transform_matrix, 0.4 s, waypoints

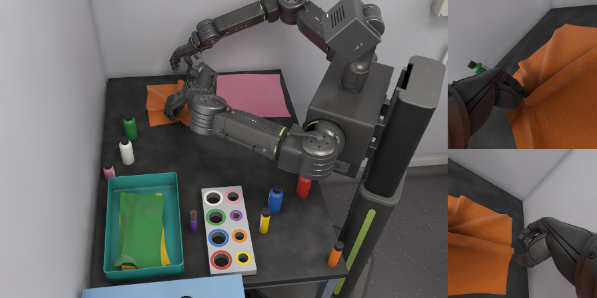R 663 -177 84, 0 0 -100, 100 8 0, 33, tips 13 19 104, 18 64 105, 4 64 105, -10 66 103, -23 68 92. L 606 -25 14, 0 0 -100, -85 -53 0, 0, tips 8 -48 97, 16 -41 102, 2 -55 105, -12 -50 103, -24 -47 92. Base. Camera -17 991 1107, 27 -63 -73, -91 -42 3
right matrix: -0.082 0.997 0.001 0.663 0.997 0.082 0.005 -0.177 0.005 0.001 -1.000 0.084; gripper: 0.033; thumb: 0.013 0.019 0.104; index: 0.018 0.064 0.105; middle: 0.004 0.064 0.105; ring: -0.010 0.066 0.103; little: -0.023 0.068 0.092
left matrix: 0.528 -0.849 0.005 0.606 -0.849 -0.528 -0.003 -0.025 0.005 -0.002 -1.000 0.014; gripper: 0.000; thumb: 0.008 -0.048 0.097; index: 0.016 -0.041 0.102; middle: 0.002 -0.055 0.105; ring: -0.012 -0.050 0.103; little: -0.024 -0.047 0.092
base: 0.000 0.000 0.000

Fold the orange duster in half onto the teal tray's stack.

right matrix: -0.216 0.976 0.002 0.658 0.976 0.216 0.002 -0.151 0.001 0.002 -1.000 0.075; gripper: 0.040; thumb: 0.013 0.013 0.104; index: 0.018 0.066 0.105; ring: -0.011 0.066 0.103
left matrix: 0.523 -0.853 0.001 0.589 -0.853 -0.523 0.004 0.002 -0.003 -0.003 -1.000 0.015; thumb: 0.016 -0.064 0.087; index: 0.017 -0.029 0.097; middle: 0.004 -0.043 0.101; ring: -0.010 -0.042 0.100; little: -0.023 -0.047 0.092
